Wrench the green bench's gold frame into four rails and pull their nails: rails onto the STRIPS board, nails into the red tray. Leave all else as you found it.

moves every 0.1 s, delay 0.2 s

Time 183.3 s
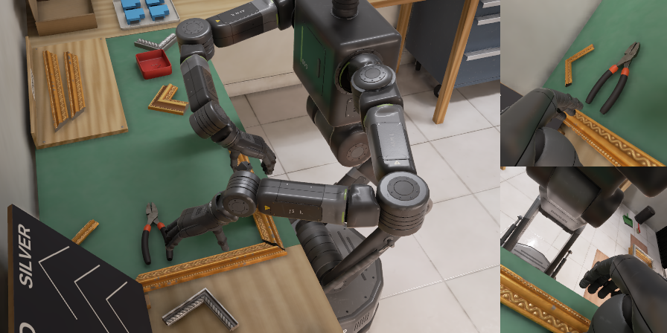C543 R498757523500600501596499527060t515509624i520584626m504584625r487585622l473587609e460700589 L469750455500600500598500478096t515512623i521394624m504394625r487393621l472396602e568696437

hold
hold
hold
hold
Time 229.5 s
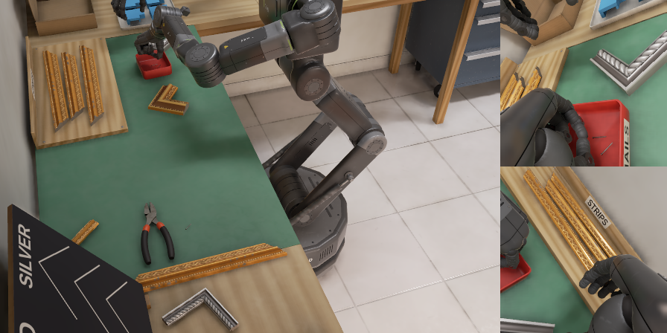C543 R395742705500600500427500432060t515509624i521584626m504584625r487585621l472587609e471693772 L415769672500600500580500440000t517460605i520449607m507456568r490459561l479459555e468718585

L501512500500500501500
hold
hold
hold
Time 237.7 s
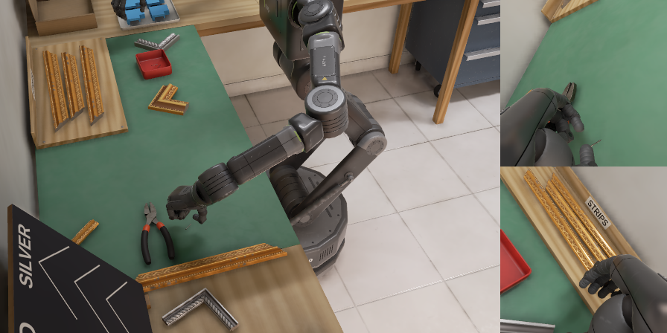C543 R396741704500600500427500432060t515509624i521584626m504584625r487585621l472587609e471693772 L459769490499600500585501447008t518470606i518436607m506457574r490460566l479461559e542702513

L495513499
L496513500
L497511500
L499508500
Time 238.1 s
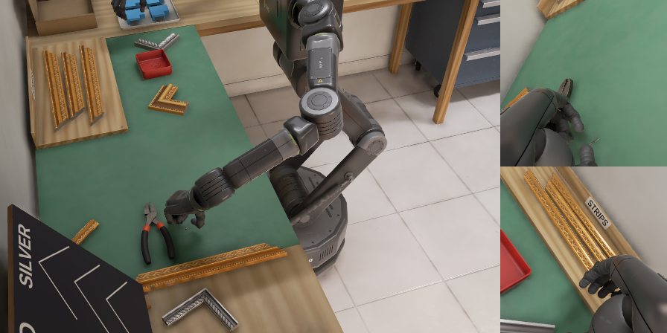C543 R396741704500600500427500432060t515509624i521584626m504584625r487585621l472587609e471693772 L458773490500600500584500446008t518470606i518436607m506457574r490460566l479461559e539704514

L500507500
L500506501
L500504501
hold
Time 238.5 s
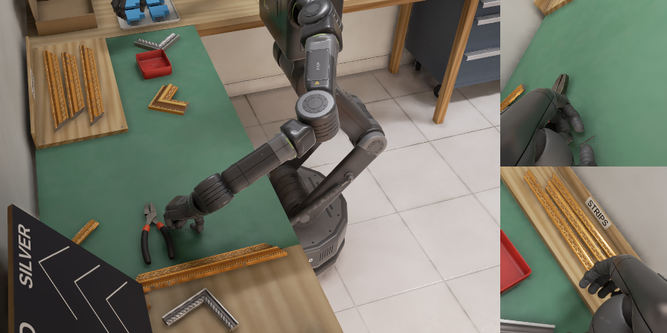C543 R396741704500600500427500432060t515509624i521584626m504584625r487585621l472587609e471693772 L457777490500600500584500446008t518470606i518436607m506457574r490460566l479461559e537706514

L501499500
hold
Li500500501
hold
L500500501
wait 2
Lt499495500i500505500
hold
Lt500496500i501505500
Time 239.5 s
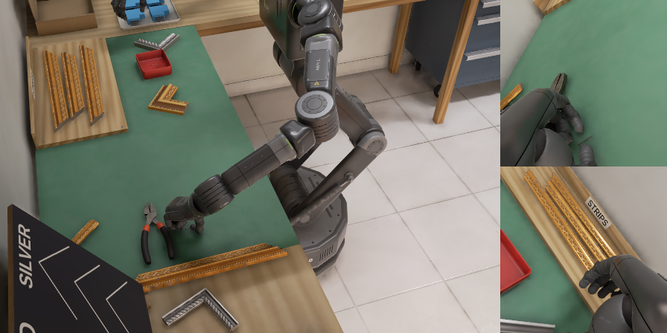C543 R396741704500600500427500432060t515509624i521584626m504584625r487585621l472587609e471693772 L457778490500600500584500446008t518470606i518437608m506457574r490460566l479461559e537707514

Lt500498500i500505500
Li500505500
Lt500498500i500504500
Lt500497500i500504500
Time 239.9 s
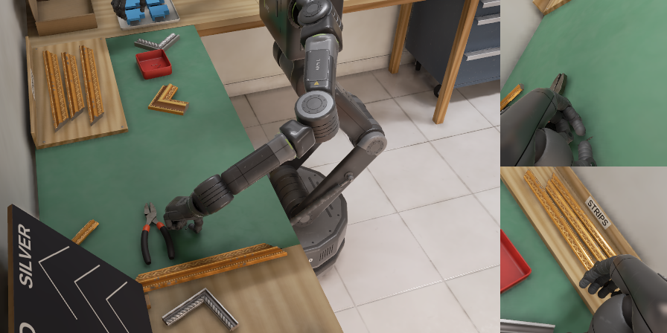C543 R396741704500600500427500432060t515509624i521584626m504584625r487585621l472587609e471693772 L457778490500600500584500446000t517465606i519443608m506457574r490460566l479461559e537707514

Lt500497500i500504500
Lt500497500
Lt500496500
Lt500496500i500501500
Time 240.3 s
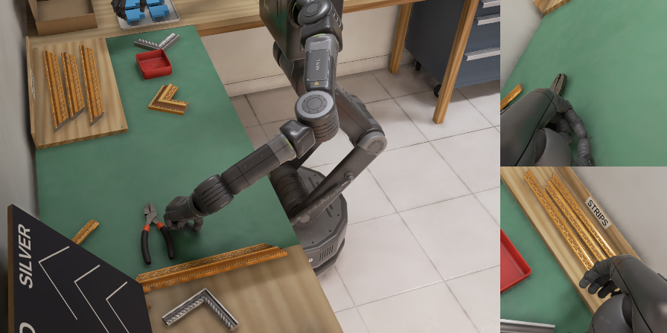C543 R396741704500600500427500432060t515509624i521584626m504584625r487585621l472587609e471693772 L457778490500600500584500446000t517462607i519448607m506457574r490460566l479461559e537707514

Lt500499499
Lt501497497i501504498m500500498r500499498l500499498
Lm500500497r500500497l501500497
Lm500500497r500500497l501500497
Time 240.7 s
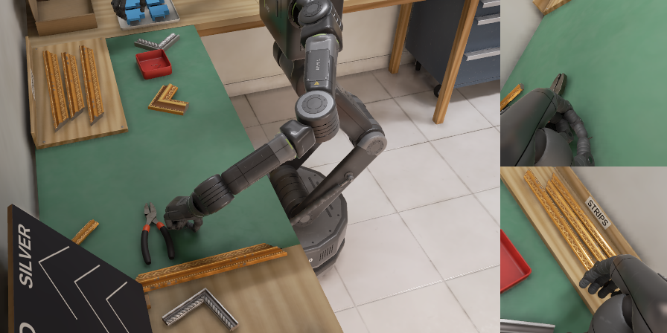C543 R396741704500600500427500432060t515509624i521584626m504584625r487585621l472587609e471693772 L457778490500600500584500446000t517460607i519448608m506457574r490460566l479461559e537707514

L500498501m500500497r500500497l501500497
L500494501m500500497r500500497
L500491500m500500497r500500497l500500498
L500490500i500503499m500500497r500499497l500499498e501492498
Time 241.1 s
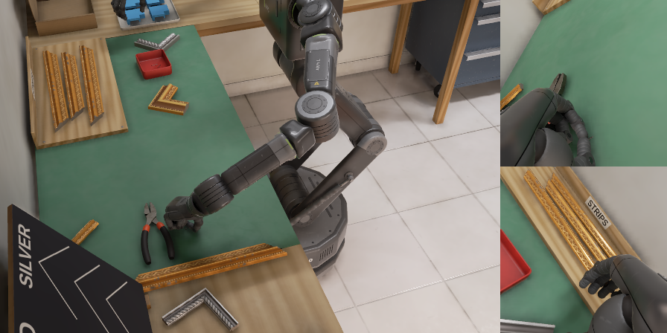C543 R396741704500600500427500432060t515509624i521584626m504584625r487585621l472587609e471693772 L457778490500600500584499446000t518461606i520449607m506457570r490460562l479461555e537707514

L500490501m500500497e501493498
L500490500l500499499
L501488500m500499498r500499499l500499499
L500485500
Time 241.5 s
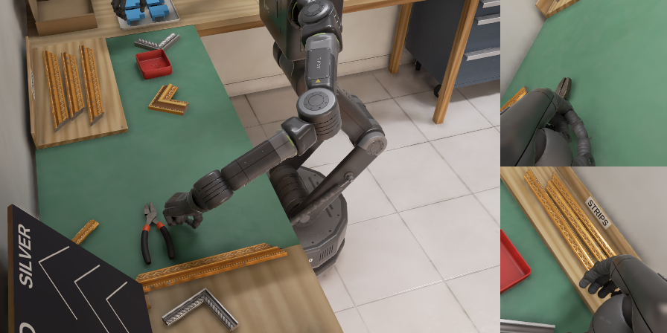C543 R396741704500600500427500432060t515509624i521584626m504584625r487585621l472587609e471693772 L457774490500600500584500446000t518461606i519449607m506456566r490459559l479460553e537704514

L500481501r500499499
L500479501
L501483500
L500490500
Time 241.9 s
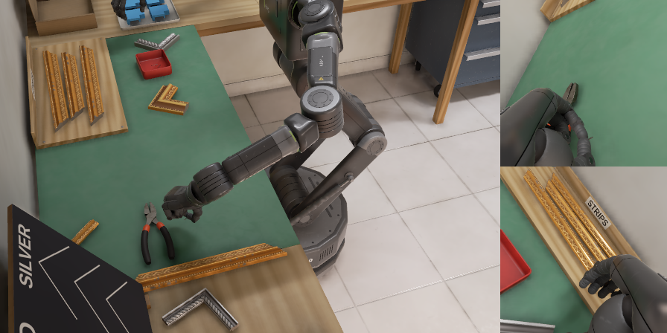C543 R396741704500600500427500432060t515509624i521584626m504584625r487585621l472587609e471693772 L457768490500600499584500446000t518461606i519449607m506455565r490458558l478459552e539702513

hold
hold
hold
L495499524
L489499547
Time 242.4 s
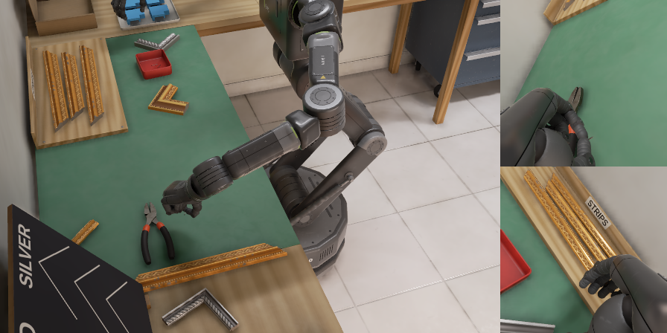C543 R396741704500600500427500432060t515509624i521584626m504584625r487585621l472587609e471693772 L457764490500600500584500446000t518461606i519449607m506455565r490458557l478459552e540701513

L486498558500501500500
L485497558
L485498558e499497500
L486498558500501500500e495498500
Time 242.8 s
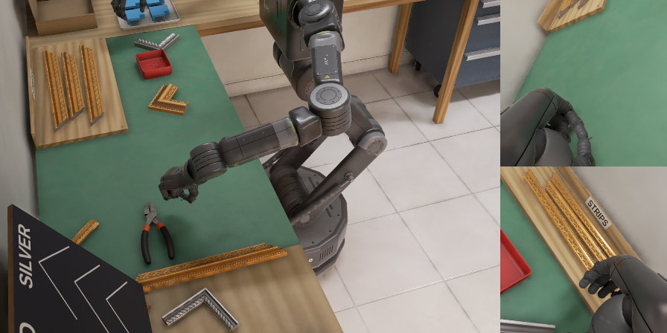C543 R396741704500600500427500432060t515509624i521584626m504584625r487585621l472587609e471693772 L453764505500600499584499446000t518461606i519450607m506455565r490458557l478459552e543700513

L485497557e490499500
L486498556501501500500e486500500
L486498557
L486498557
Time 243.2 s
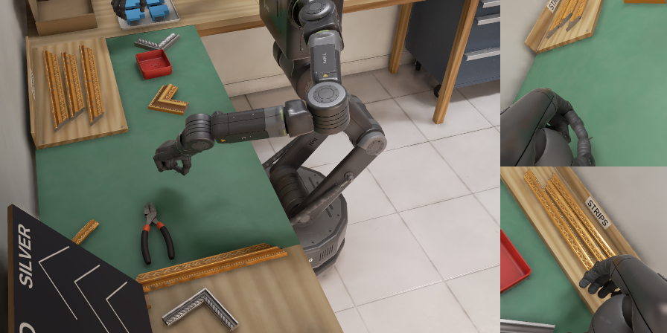C543 R396741704500600500427500432060t515509624i521584626m504584625r487585621l472587609e471693772 L447764530501600499583499445000t518461606i519450607m506455565r490458557l478459552e541699513

L485498557500501500500
L485498557
L486498557
L486498557
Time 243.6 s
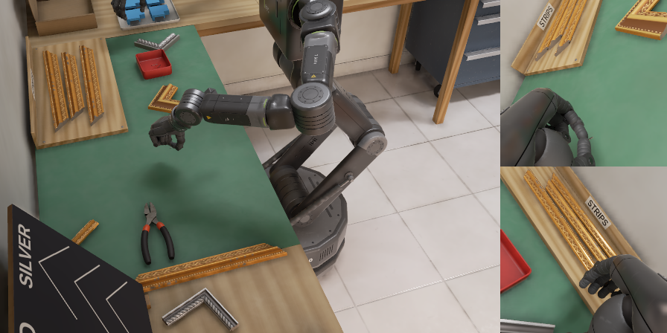C543 R396741704500600500427500432060t515509624i521584626m504584625r487585621l472587609e471693772 L441763554501600499583499444000t518461606i519450607m506455565r490458557l478459552e532701514

L486498555501501500500
L486498555e460506516
L487498556e459505519
L487498557e458507523
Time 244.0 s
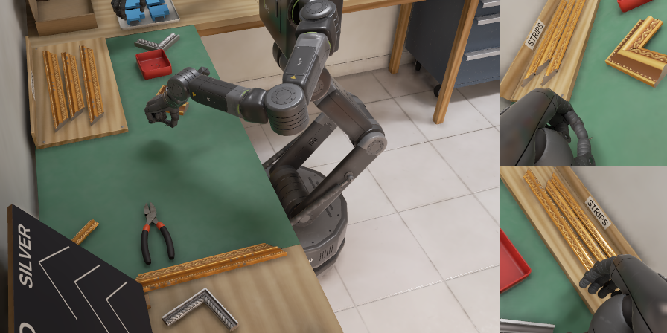C543 R396741705500600500427500432060t515509624i521584626m504584625r487585621l472587609e471693772 L435763578501600499582499443000t518461606i519450607m506455565r490458557l478459552e517704518

L487499557500501501500e457510528
L486499555e459508530
L486498556
L487497556500501500500
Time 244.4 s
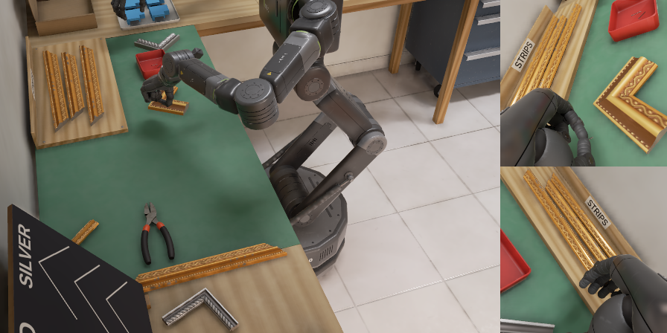C543 R395741705500600500427500432060t515509624i521584626m504584625r487585621l472587609e471693772 L430762602501600499582499442000t518461606i519450607m506455565r490458557l478459552e499707528

L487498556
L487498556
L487498555e469502545
L487497556501501501500e472501547
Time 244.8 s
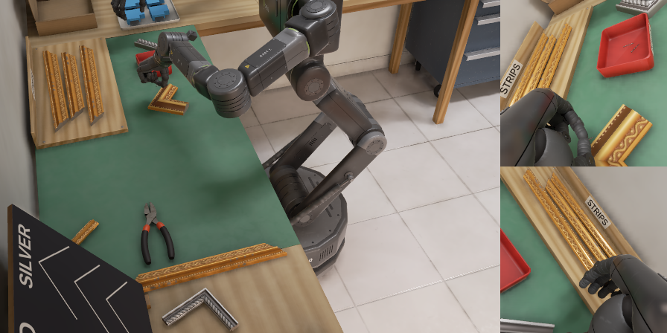C543 R395741705500600500427500432060t515509624i521584626m504584625r487585621l472587609e471693772 L424762626501600499581499441000t518461606i519450607m506455565r490458557l478459552e483710544

L487497556e475500550
L487498556e478500553
L486497556500501501500
L488497552
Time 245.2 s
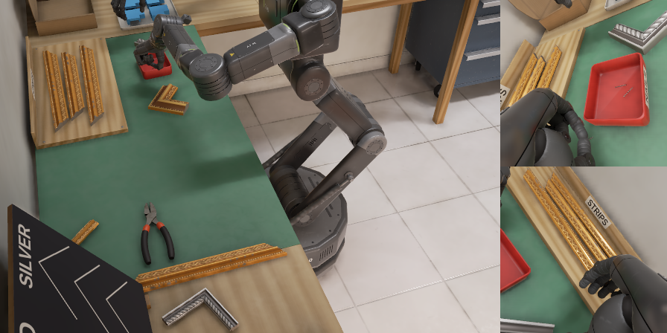C543 R395742705500600500427500432060t515509624i521584626m504584625r487585621l472587609e471693772 L418762650501600500580499441000t518461606i519450607m506455565r490458557l478459552e471711564

L493497532
hold
L501499499
hold
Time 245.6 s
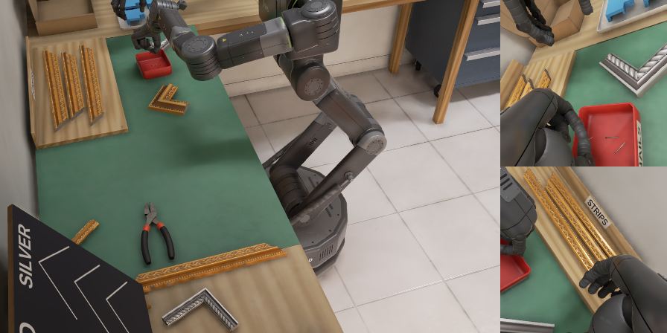C543 R395742705500600500427500432060t515509624i521584626m504584625r487585621l472587609e471693772 L413761671501600499580499440000t518461606i519450607m506455565r490458557l478459552e466711584

L502501499
L505509501
L508517502501500500500
L507521501
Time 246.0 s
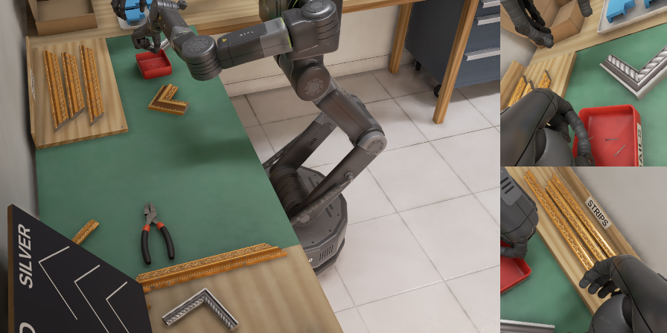C543 R395741704500600500427500432060t515509624i521584626m504584625r487585621l472587609e471693772 L413761670500600500580500440000t518461606i519450607m506455565r490458557l478459552e466711584

L503521499
L501521499e502509504
L501519499e502507504
L502511500
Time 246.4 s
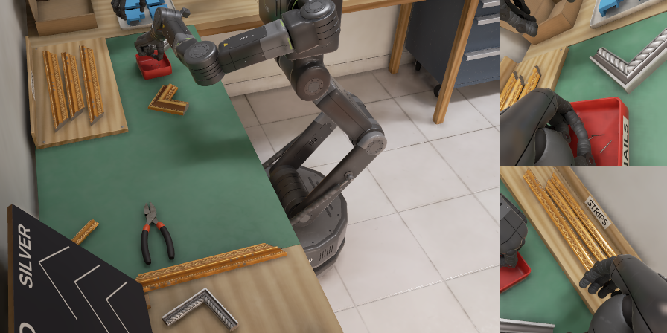C543 R395741705500600500427500432060t515509624i521584626m504584625r487585621l472587609e471693772 L415770671500600500580500440000t518461606i519450607m506455565r490458557l478459552e467716584

L502503499500500501500
L501499499
hold
hold
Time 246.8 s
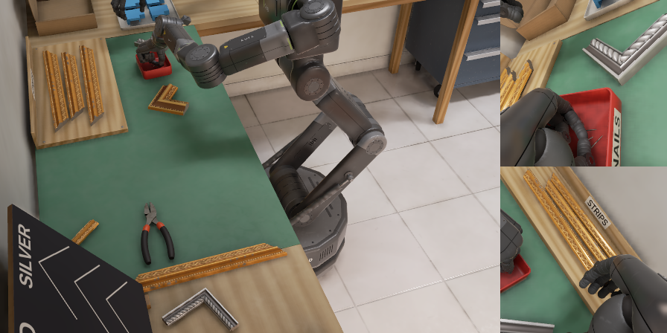C543 R395741705500600500427500432060t515509624i521584626m504584625r487585621l472587609e471693772 L415775671500600500580500440000t518461606i519450607m506455565r490458557l478459552e468718584

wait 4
Lt500498499i500499500m500501503r500501504l501501503
Lt499500500i500498501m500501505l500501504
Lt500506500i499492501m500500505l500501502
Lt500509500i498489500m500499504r500500502l500500502
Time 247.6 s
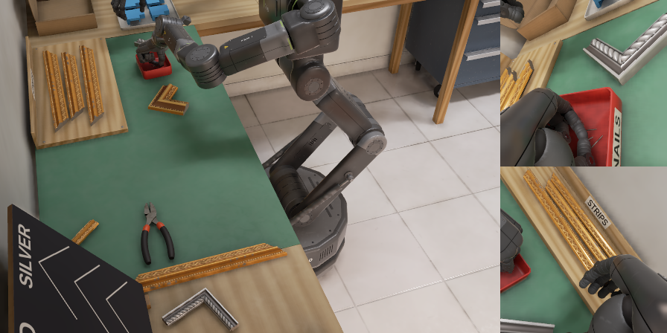C543 R395741705500600500427500432060t515509624i521584626m504584625r487585621l472587609e471693772 L415775671500600500580500440000t518461606i519449607m506456565r490458559l479459553e468718584

Lt501507500m500499503r500500502
Lt500503500l500500502
Li500499500m500500502r500500502l500500502
Lr500500502
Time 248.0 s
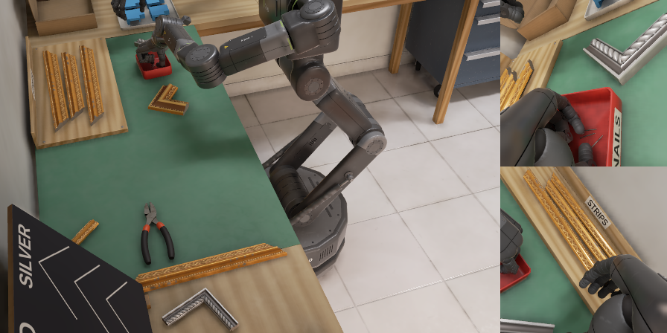C543 R395741705500600500427500432060t515509624i521584626m504584625r487585621l472587609e471693772 L415775671500600500580500440006t517468606i518438608m507456571r490459563l478460556e468718584

L501493499
L502482499m500501501r500501502l501500501
L501472499
L501465499l500501501
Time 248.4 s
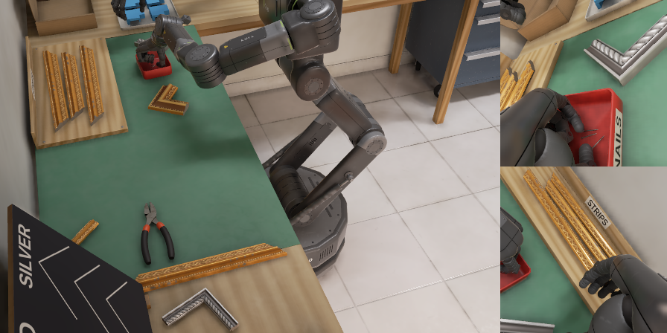C543 R395741705500600500427500432060t515509624i521584626m504584625r487585621l472587609e471693772 L415773671500600500580500440007t517469606i518437608m507456573r490459565l478460558e468718584

L501461499l500501501
L502460500e494477499
L502468500
L501484499
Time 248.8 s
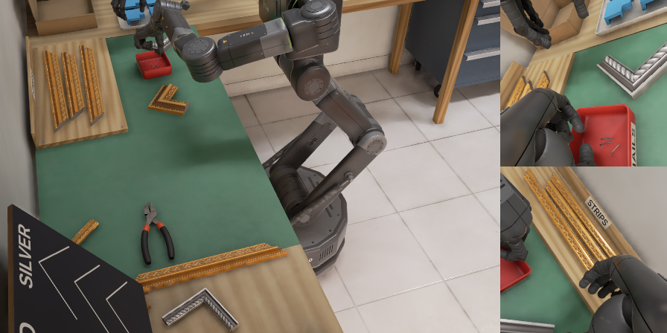C543 R395741705500600500427500432060t515509624i521584626m504584625r487585621l472587609e471693772 L415759671500600500580501440007t517469606i518437608m507457574r490460566l479461560e466712583

hold
hold
hold
hold
hold
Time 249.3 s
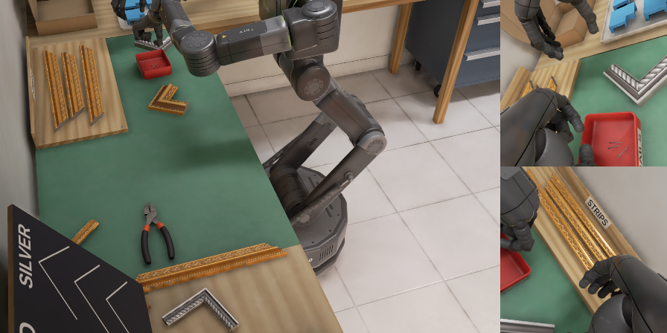C543 R395741705500600500427500432060t515509624i521584626m504584625r487585621l472587609e471693772 L415753671500600500580500440007t517469606i518437608m507457574r490460566l479461560e465707582

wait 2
Lt500501501i500499502m500500501
Lt501507509i499490511m499500509r500500504l500500501
Lt501522517i497475517m498487533r499498525l501503513
Lt498535515i502466513m498458547r497473550l499491537
Lt498533507i504471504m498446538r496441548l494458546
Lt498520500i503487500m500458515r498443526l492438527
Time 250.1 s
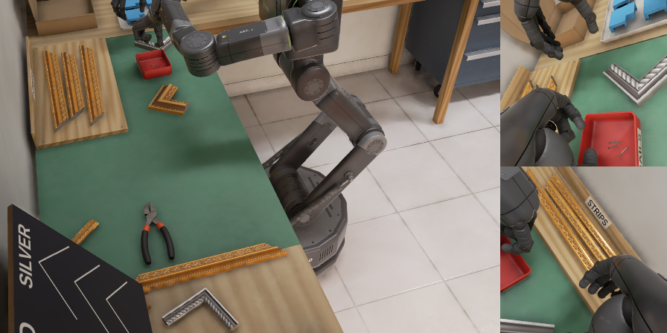C543 R395741705500600500427500432060t515509624i521584626m504584625r487585621l472587609e471693772 L415753671500600500580500440023t518478617i516424621m506456589r490461575l479463564e465707582

Lt499509498i502494499m500476501r501467505l495451504
Lt499503499m500488499r501484498l499475493
Ll500489495
hold
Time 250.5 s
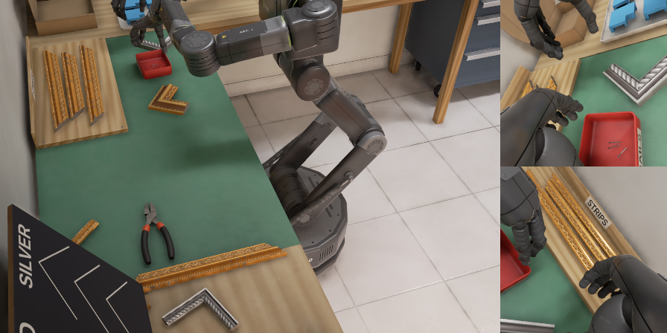C543 R395741705500600500427500432060t515509624i521584626m504584625r487585621l472587609e471693772 L415753671500600500580500440096t516511623i520396625m504400626r487402623l472406607e465707582

hold
hold
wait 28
L508499472500497500500
L514498445500495500500
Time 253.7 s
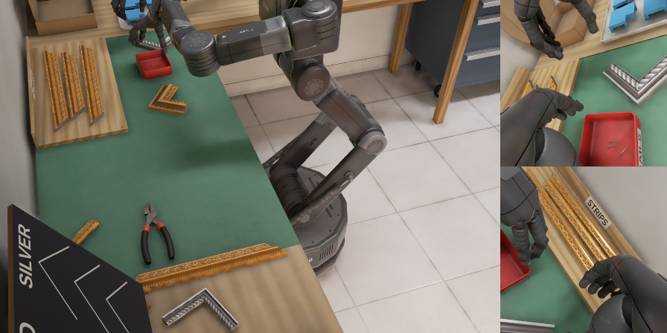C543 R395741705500600500427500432060t515509624i521584626m504584625r487585621l472587609e471693772 L415753671500600500580500440096t515512623i520396625m504394625r488394622l472396602e465707582

L517497430500494500500e520500438
R503498494500499500500 L518497430500494500500e524498441
R507502477500494500500 L517497432500494500500e528497445
R512505456500489500500 L517498433500494499500e533497447
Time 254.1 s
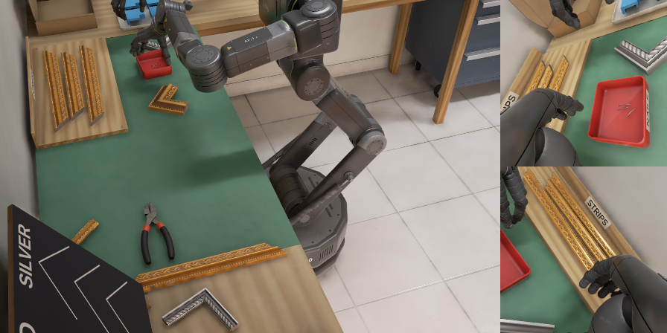C543 R395741704500600500427500432060t515509624i521584626m504584625r487585621l472587609e471693772 L420753650499600501584501445096t515512623i520396625m504394625r488393622l472396602e470708565

R515506441500486500500 L517497433500494499500e538496449
R517506435501485500500 L517498432500494499500e541495453
R518506434500484500500e465507471 L517498432500494500500e545494456
R518506434500484501500 L517497432500494500500e548494461
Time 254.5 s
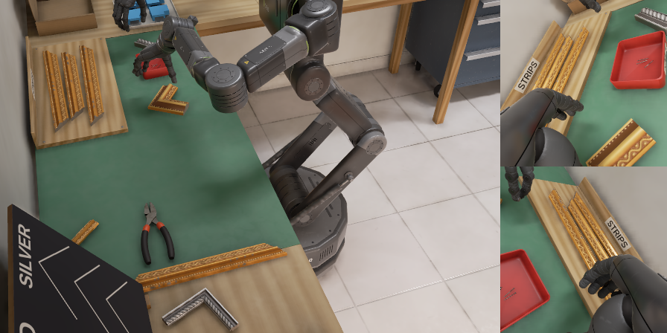C543 R400744686501600500439500421060t515509624i521584626m504584625r487585621l472587609e464695768 L426752622500600501588501453096t515512623i520396625m504394625r488393622l472396602e483707542

R517505435500484501500 L517497433499494500500e550491465
R517506435500484500500 L517497434499494500500
R517507435499484500500 L517498433500494499500
R517506435499484500500 L517497433500494499500
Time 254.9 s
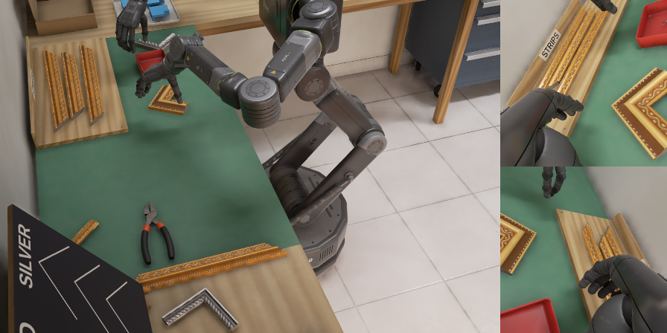C543 R406747658500600501459501409060t515509624i521584626m504584625r487585621l472587609e449698754 L433752593499600500592501461096t515512623i520396625m504394625r488393622l472396602e503704524

R517506436500485500500 L517498434500494500500
R518507436500485500500e479507444 L516498434500494500500
R517507437499485501500e483505442 L516498435500494500500
R517506436499484501500e488506440 L516497435499494500500
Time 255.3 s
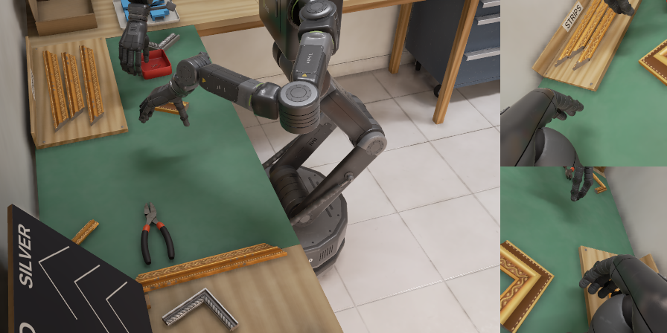C543 R413750630501600501481501402060t515509624i521584626m504584625r487585621l472587609e436703732 L439751565499600501595501469096t515512623i520396625m504394625r488393622l472396602e526700515

R517506437499484500500e493508437 L517497435499494500500
R517505437499484500500e498506435 L515497439500495500500
R516507437500484500500 L510498461500497500500
R516506437500485501500
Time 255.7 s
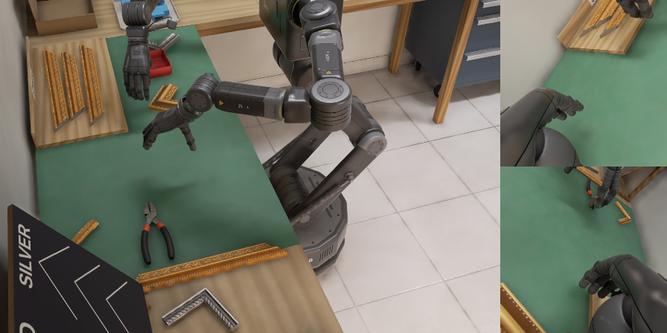C543 R420753603501600500504500400060t515509624i521584626m504584625r487585621l472587609e431705707 L446750537499600500597501478096t515512623i520396625m504394625r488393622l472396602e543696512

R516506437499485501500
R515506442499486500500e524499430
R511503464499491500500e518495455
R504499487
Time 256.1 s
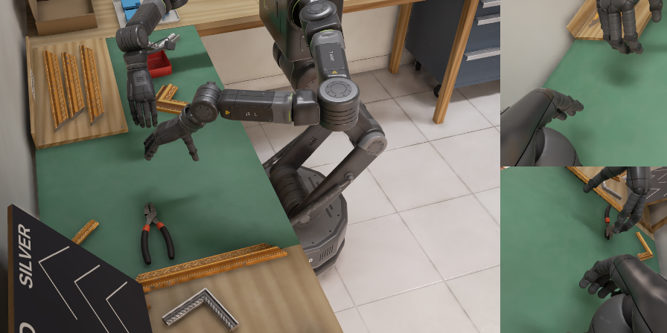C543 R426756575501600501527501404060t515509624i521584626m504584625r487585621l472587609e435708677 L447750530499600501598501479096t515512623i520396625m504394625r488393622l472396602e547696512

hold
hold
hold
L501499500
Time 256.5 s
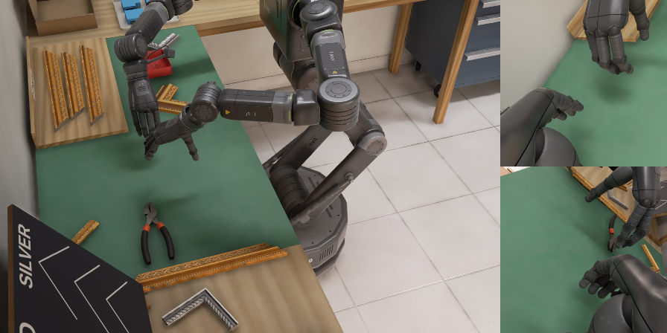C543 R428757569501600500532500405060t515509624i521584626m504584625r487585621l472587609e439706665 L447750530499600501598501479096t515512623i520396625m504394625r488393622l472396602e547695512

hold
hold
hold
B500503500
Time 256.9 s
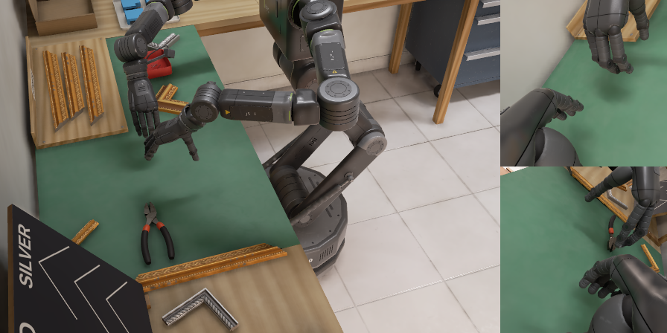C543 R428757569500600500532500405060t515509624i521584626m504584625r487585621l472587609e439706665 L447750530499600501598501479096t515512623i520396625m504394625r488393622l472396602e547695512

B500508500
B500514500
B500520500
B500526501
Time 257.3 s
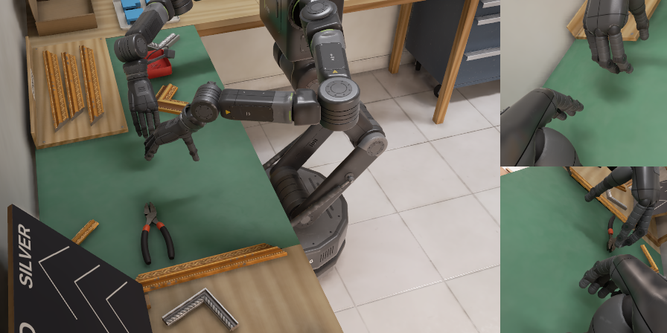C543 R428757568501600500531500405060t515509624i521584626m504584625r487585621l472587609e439706664 L447750529499600500598501479096t515512623i520396625m504394625r488393622l472396602e548695511

B500532501
B500537501
B500541500
B500546500
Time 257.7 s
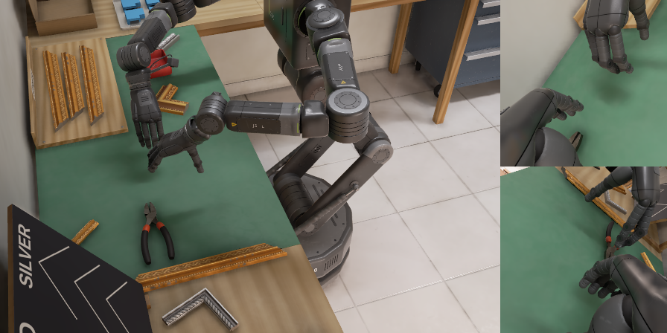C543 R432757555500600500532500405060t515509624i521584626m504584625r487585621l472587609e443706653 L451750517499600500598501479096t515512623i520396625m504394625r488393622l472396602e551695501

B500550501
B500552501
B500555501
B500557501
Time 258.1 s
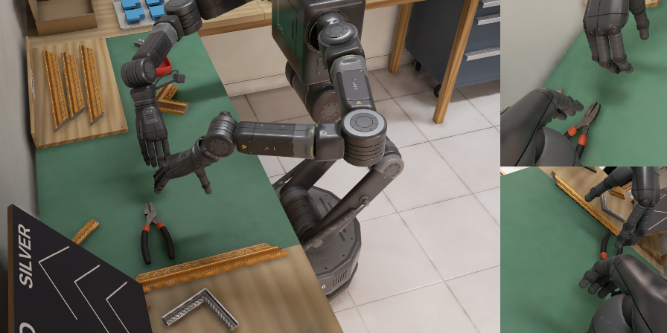C543 R438757536500600500532500405060t515509624i521584626m504584625r487585621l472587609e448706635 L458750497499600500598501479096t515512623i520396625m504394625r488393622l472396602e557695482

B500558501
B500559501
B500559501
B500558501
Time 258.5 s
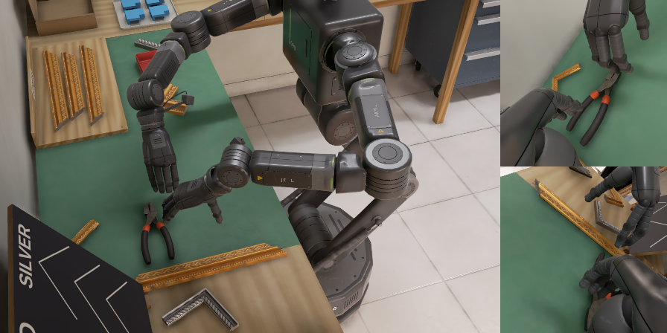C543 R446757512500600500532500405060t515509624i521584626m504584625r487585621l472587609e456706611 L466750473499600501598501480096t515512623i520396625m504394625r488393622l472396602e565695459

B500556501
B500555501
B500552501
B500548500
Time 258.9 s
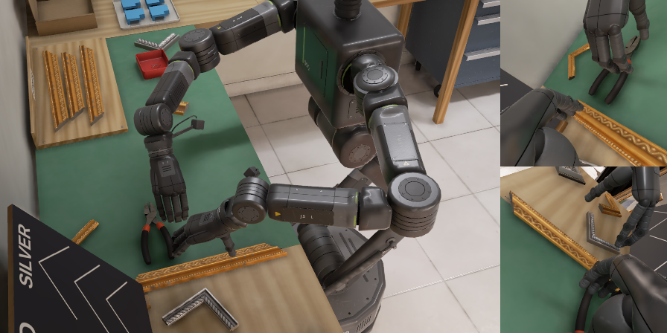C543 R454757487500600500533500405060t515509624i521584626m504584625r487585621l472587609e463706587 L474750449499600501598501480096t515512623i520396625m504394625r488393622l472396602e573695435

B500544500
B500539501
B500535501
B500529500
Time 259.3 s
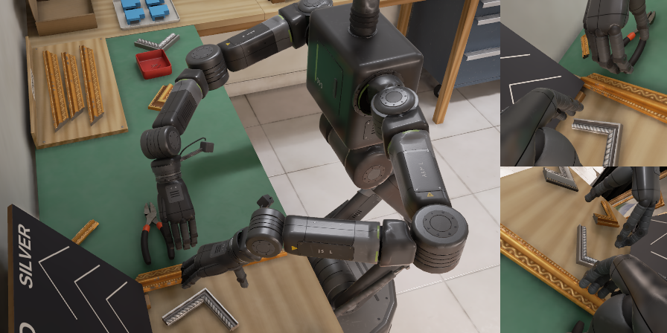C543 R460757468500600500533500405060t515509624i521584626m504584625r487585621l472587609e470706567 L480750429499600501598501480096t515512623i520396625m504394625r488393622l472396602e580695415

B500524500
B500517500
B500511500
B500505500
